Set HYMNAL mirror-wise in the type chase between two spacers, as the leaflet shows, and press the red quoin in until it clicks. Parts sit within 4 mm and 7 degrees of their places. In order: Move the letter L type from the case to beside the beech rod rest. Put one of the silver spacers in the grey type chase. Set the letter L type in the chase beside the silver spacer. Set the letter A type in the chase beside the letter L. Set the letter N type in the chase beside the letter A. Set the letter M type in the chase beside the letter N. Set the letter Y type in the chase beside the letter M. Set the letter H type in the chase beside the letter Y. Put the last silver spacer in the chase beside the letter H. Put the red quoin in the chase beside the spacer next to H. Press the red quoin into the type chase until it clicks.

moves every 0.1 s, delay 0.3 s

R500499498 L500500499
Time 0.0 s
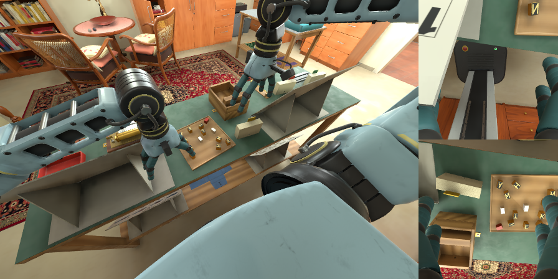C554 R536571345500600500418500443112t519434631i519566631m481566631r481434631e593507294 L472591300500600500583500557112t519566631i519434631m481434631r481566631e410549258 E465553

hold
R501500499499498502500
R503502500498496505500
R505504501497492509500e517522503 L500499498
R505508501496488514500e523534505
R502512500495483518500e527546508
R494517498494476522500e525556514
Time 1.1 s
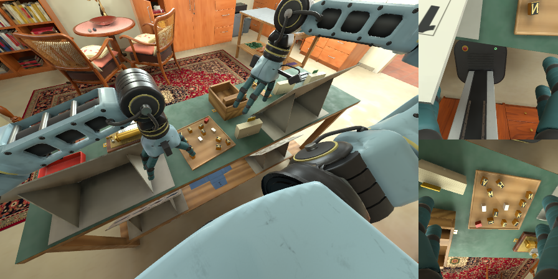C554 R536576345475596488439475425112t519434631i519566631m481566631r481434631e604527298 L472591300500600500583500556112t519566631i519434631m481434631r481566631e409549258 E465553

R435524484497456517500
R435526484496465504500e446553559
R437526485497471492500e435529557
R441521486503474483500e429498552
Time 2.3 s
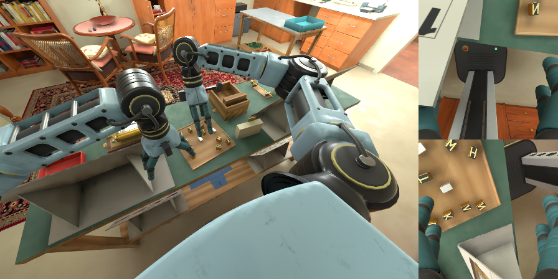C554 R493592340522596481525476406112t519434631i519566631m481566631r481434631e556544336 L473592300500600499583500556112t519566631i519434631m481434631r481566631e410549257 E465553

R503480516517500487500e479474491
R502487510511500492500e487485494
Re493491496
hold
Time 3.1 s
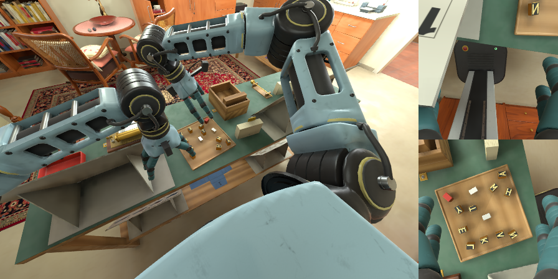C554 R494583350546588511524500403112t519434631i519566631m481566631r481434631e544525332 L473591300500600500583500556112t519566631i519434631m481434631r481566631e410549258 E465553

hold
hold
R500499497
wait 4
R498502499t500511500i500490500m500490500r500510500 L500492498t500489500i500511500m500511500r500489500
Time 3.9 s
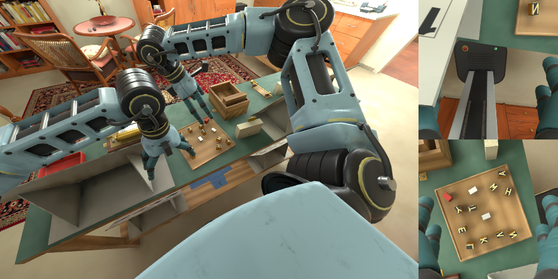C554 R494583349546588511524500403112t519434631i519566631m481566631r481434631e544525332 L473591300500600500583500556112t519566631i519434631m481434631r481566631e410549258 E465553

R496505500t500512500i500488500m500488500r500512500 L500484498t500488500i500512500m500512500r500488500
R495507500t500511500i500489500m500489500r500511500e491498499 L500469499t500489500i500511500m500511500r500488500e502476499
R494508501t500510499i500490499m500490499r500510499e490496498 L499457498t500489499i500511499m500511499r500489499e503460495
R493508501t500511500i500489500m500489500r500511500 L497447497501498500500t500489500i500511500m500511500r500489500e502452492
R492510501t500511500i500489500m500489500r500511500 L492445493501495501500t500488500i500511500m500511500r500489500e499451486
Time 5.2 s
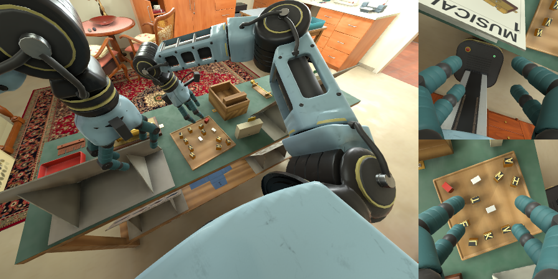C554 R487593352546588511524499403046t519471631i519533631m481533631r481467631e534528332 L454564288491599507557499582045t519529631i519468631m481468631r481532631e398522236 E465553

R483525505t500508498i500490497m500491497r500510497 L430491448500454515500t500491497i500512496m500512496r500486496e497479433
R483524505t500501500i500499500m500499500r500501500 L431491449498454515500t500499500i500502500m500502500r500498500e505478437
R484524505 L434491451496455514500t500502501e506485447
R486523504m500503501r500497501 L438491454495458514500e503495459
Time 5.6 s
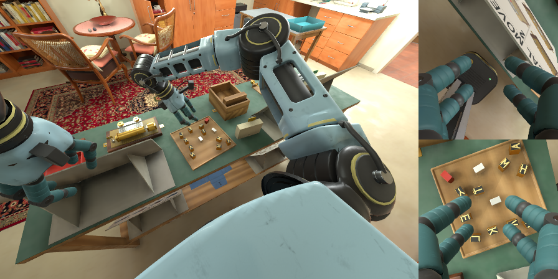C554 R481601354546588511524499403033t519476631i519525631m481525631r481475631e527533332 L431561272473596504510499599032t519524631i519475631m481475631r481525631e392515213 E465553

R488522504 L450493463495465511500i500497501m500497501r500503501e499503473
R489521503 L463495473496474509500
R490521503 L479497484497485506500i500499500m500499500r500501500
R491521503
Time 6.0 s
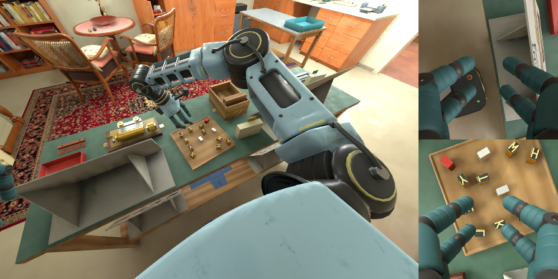C554 R476609355546588511524499403031t519477631i519524631m481523631r481477631e521539331 L409558257463591485463500593030t519524631i519477631m481477631r481523631e393513197 E465553

R493518502
R496514501 L500500499
R498510500
R499508500
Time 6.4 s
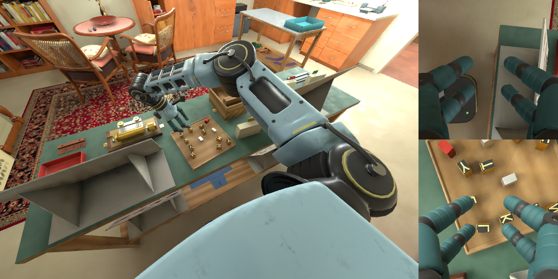C554 R472616357546588511524499403031t519476631i519524631m481524631r481476631e517543329 L402557251461589476447500585032t519524631i519476631m481476631r481524631e393514195 E465553

R499507500
R500506500
R500504500
hold
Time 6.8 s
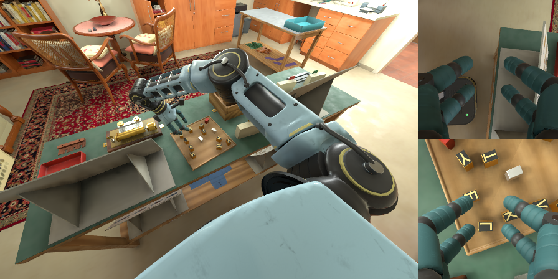C554 R471620357546588511524500403031t519476631i519524631m481524631r481476631e515545329 L402558251460588475447500585032t519524631i519476631m481476631r481524631e393514195 E465553

hold
R501500499
hold
hold
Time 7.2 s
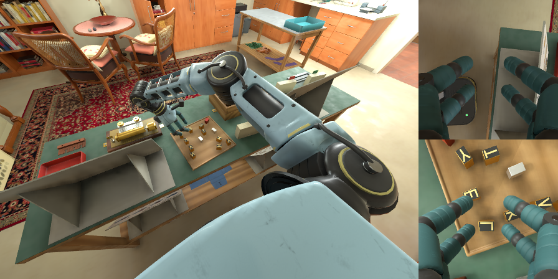C554 R471621357546588511524500403031t519476631i519524631m481524631r481476631e515546329 L402558251460588475447500585032t519524631i519476631m481476631r481524631e393514195 E465553

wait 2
R502499500 L502499499
R503499500
hold
L502499499
hold
R501500500
hold
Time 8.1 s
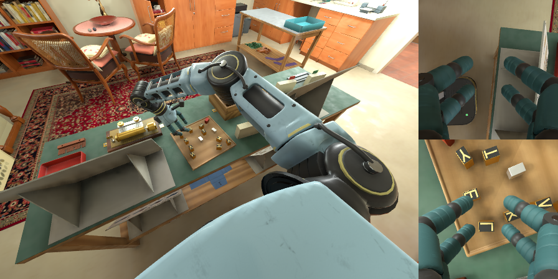C554 R471621357546588511524500403031t519476631i519524631m481524631r481476631e515546329 L402558251460588475447500585032t519524631i519476631m481476631r481524631e393513195 E465553

R501502500
R500507500
R500513501
R499519501501499500500
R500520501
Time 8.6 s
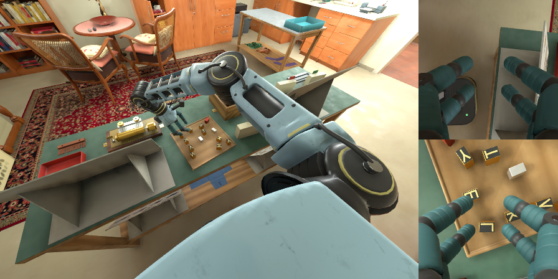C554 R471622357546588511524500403031t519476631i519524631m481524631r481476631e515547329 L402557251460588475447500585032t519524631i519476631m481476631r481524631e393513195 E465553

R500517500
R501511500
R501506499500500501500
hold
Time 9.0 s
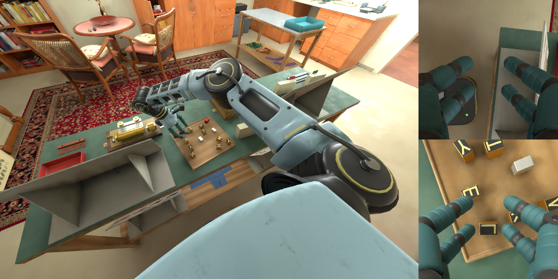C554 R471628358546588512525500403031t519476631i519524631m481524631r481476631e513550328 L402557251460588475447500585032t519524631i519476631m481476631r481524631e393513195 E465553

hold
hold
hold
Rm500492501r500508501
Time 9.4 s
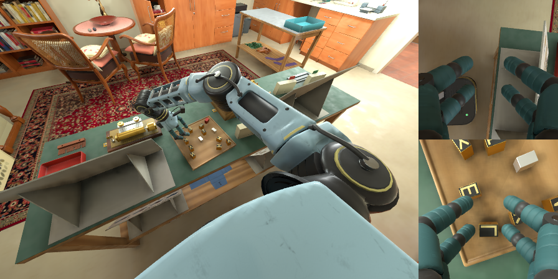C554 R471629358545588512525500403031t519476631i519524631m481524631r481476631e513551328 L402557251460588475447500585032t519524631i519476631m481476631r481524631e393513195 E465553

Rm500485496r500515496
Rm500485496r500515496
Rm500485495r500515495
Rm500485495r500515495
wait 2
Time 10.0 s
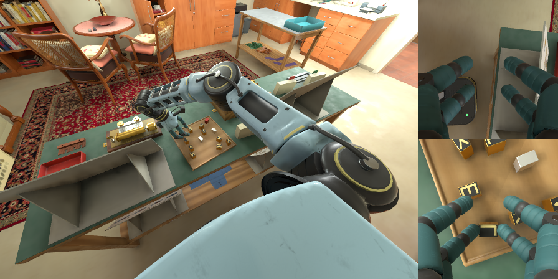C554 R471629358545588512525500403031t519476631i519524631m481518631r481483631e513551328 L402557251460588475447500585032t519524631i519476631m481476631r481524631e393513195 E465553

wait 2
R501492500
R502483500500499500500
R502466500500496500500
R503451501500491500500
R504435503500480500500
R506425505500470500500
R508420507500460499500
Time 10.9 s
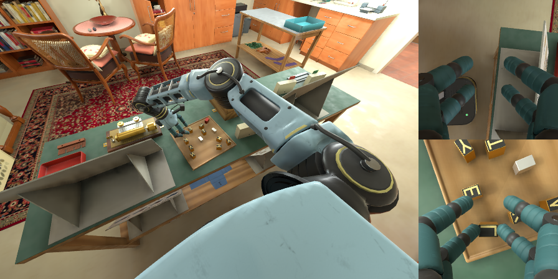C554 R471623358545588513527501404031t519476631i519524631m481518631r481483631e515546329 L402557251460588475447500585032t519524631i519476631m481476631r481524631e393513195 E465553

R509421508500455499500
R508434507500451499500
R505451506500450499500
R502471503500450499500
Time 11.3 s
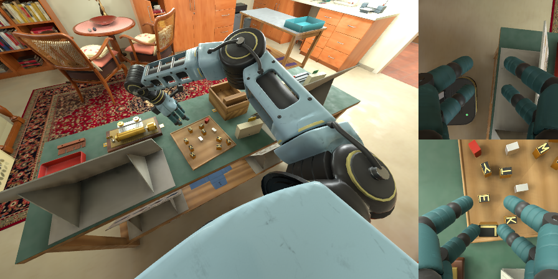C554 R472600360538588527557501418031t519476631i519524631m481518631r481483631e526530330 L402557251460588475447500585032t519524631i519476631m481476631r481524631e393513195 E465553

R499486502500451499500
R498494501500451499500
R497498500500451499500
R497499499500450500500
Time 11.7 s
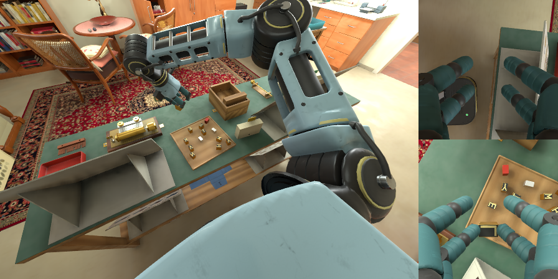C554 R473585363518588543592501460032t519476631i519524631m481518631r481483631e539524331 L402557251460588475447500585032t519524631i519476631m481476631r481524631e393514195 E465553

R497499498500450500500
R497499498500450500500
R497499498500450500500e534512500
R498499497499450500500
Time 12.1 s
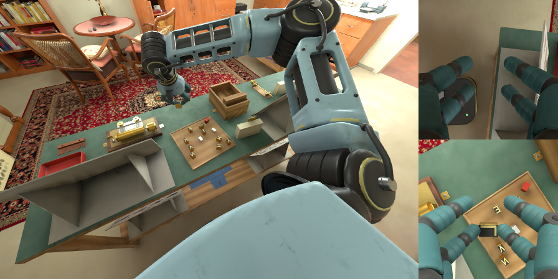C554 R471584363494588547599500514032t519476631i519524631m481518631r481483631e552526332 L402557251460588475447500585032t519524631i519476631m481476631r481524631e393513195 E465553

R498500497499451500500
R499500497499452501500
R499500497500455501500
R499499497500463501500
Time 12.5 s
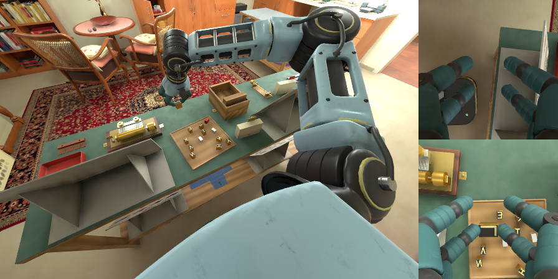C554 R469584362470588536576499565032t519476631i519524631m481518631r481483631e562530332 L402557251460588475447500585032t519524631i519476631m481476631r481524631e393514195 E465553

R499499497500472501500
R500499498500483500500
hold
hold
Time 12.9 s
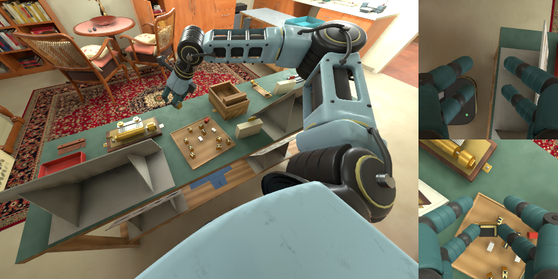C554 R468584361457588518538500592032t519476631i519524631m481518631r481483631e566535332 L402557251460588475447500585032t519524631i519476631m481476631r481524631e393513195 E465553

hold
hold
hold
B499495501
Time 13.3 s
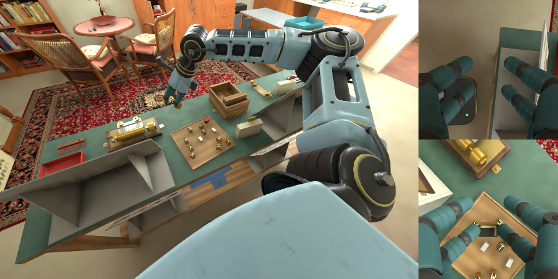C554 R468584361455588513528500596032t519476631i519524631m481518631r481483631e567535332 L402557251460588475447500585032t519524631i519476631m481476631r481524631e393513195 E465553

B497486502
B495475503
B493465503
B491455504
B489447506
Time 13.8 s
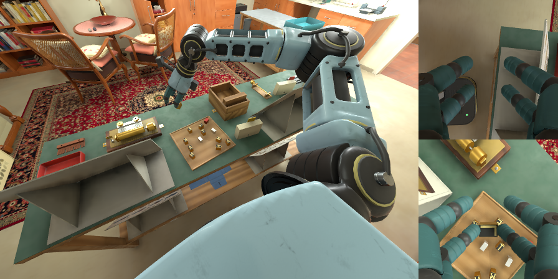C554 R468584361456589514528499596032t519476631i519524631m481518631r481483631e570535334 L402558251461589475447500585032t519524631i519476631m481476631r481524631e396513196 E465553

B488441507
B488437507
B487434507
B487432507
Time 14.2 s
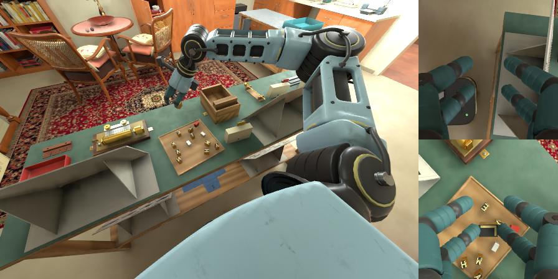C554 R468584361455588514528500596032t519476631i519524631m481518631r481483631e570535334 L402557251460588475447500585032t519524631i519476631m481476631r481524631e396513196 E465553

B487432507
B487435507
B488439507
B489444506
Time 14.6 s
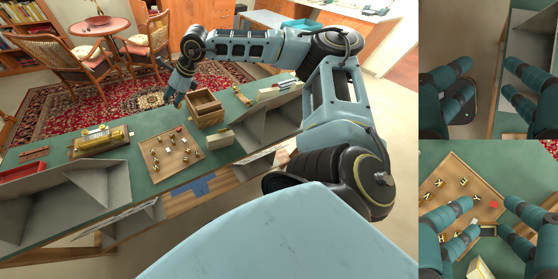C554 R468584361455588514528500596032t519476631i519524631m481518631r481483631e570535334 L402558251460588475447500585032t519524631i519476631m481476631r481524631e396513196 E465553

B490451505
B492460504
B494470503
B496480502
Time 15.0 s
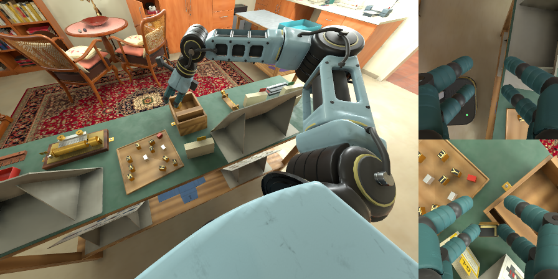C554 R468584361455588513528500596032t519476631i519524631m481518631r481483631e568535333 L402557251460588475447500585032t519524631i519476631m481476631r481524631e394513195 E465553

B498490501
hold
hold
hold
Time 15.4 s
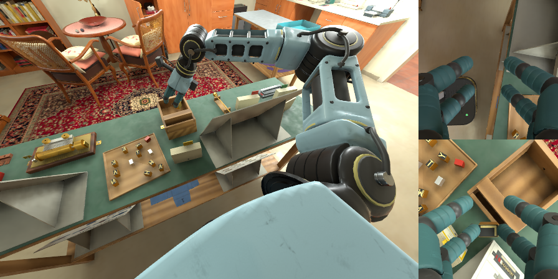C554 R467584360455588513528500596032t519476631i519524631m481518631r481483631e565535332 L401557251460588475447500585032t519524631i519476631m481476631r481524631e392514194 E465553

hold
hold
E505497
E524487
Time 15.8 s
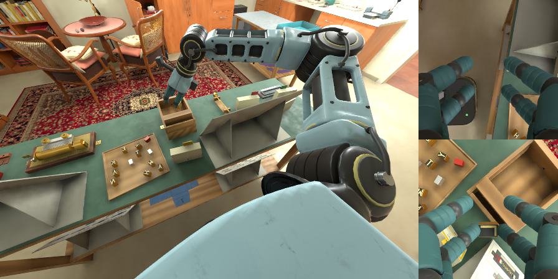C554 R468584361455588514528500596032t519476631i519524631m481518631r481483631e567535333 L402558251460588475447500585032t519524631i519476631m481476631r481524631e393513195 E465553

E550474
E567465
E563468
hold
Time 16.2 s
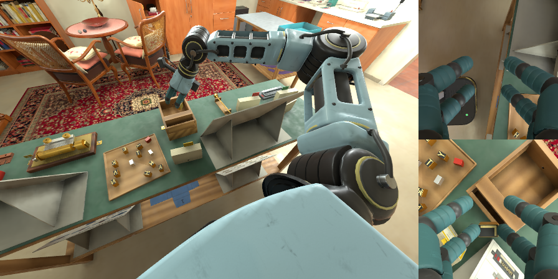C552 R474585362456588515532500595032t519476631i519524631m481518631r481483631e571536329 L403558255459588477451500587032t519524631i519476631m481476631r481524631e391514199 E468552

hold
hold
hold
hold
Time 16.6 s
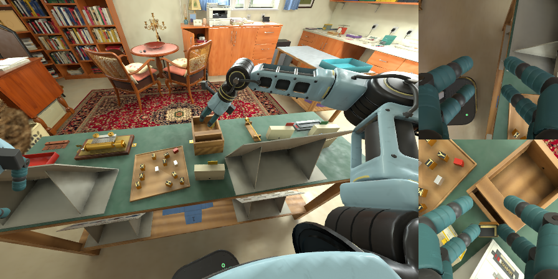C546 R505587363461588525554500584032t519476631i519524631m481518631r481483631e592538308 L411560276455588487473500596032t519524631i519476631m481476631r481524631e387516225 E481545

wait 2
L503505505
L507513512
L514525525
L520536536
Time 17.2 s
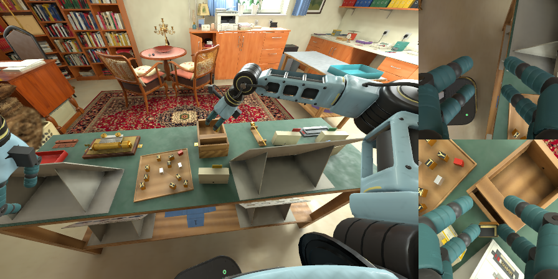C545 R507587363461588526555500584032t519476631i519524631m481518631r481483631e593538307 L412560277455588488474500597032t519524631i519476631m481476631r481524631e387516226 E482545

L525545546
L527550551
L529552553
L529553553501500499500e534513559
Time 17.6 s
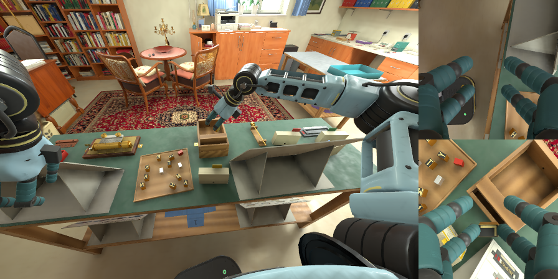C545 R507587363461588526555500584032t519476631i519524631m481518631r481483631e593538307 L416568286454588487474501596032t519524631i519476631m481476631r481524631e391515238 E482545

L529554553
L529554553
L529554553
L529553554
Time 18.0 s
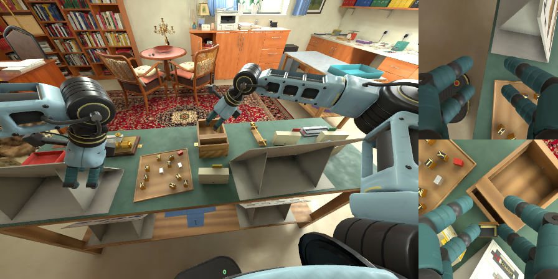C545 R507587363461588526555500584032t519476631i519524631m481518631r481483631e593538307 L425585303454588486473502596032t519524631i519476631m481476631r481524631e402518257 E482545

L528553553502500500500
L528553552
L525552545
L520548537
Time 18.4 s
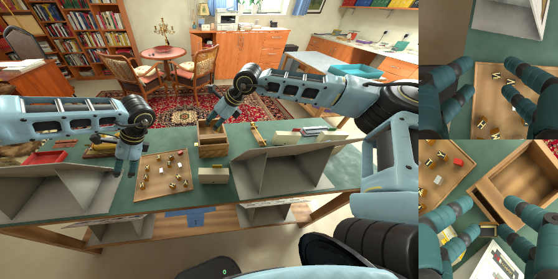C545 R507587362461588526555500584032t519476631i519524631m481518631r481483631e593538307 L434602320455588485473502596032t519524631i519476631m481476631r481524631e415529274 E482545

L513539524
L507528513
L502516505
L500508500
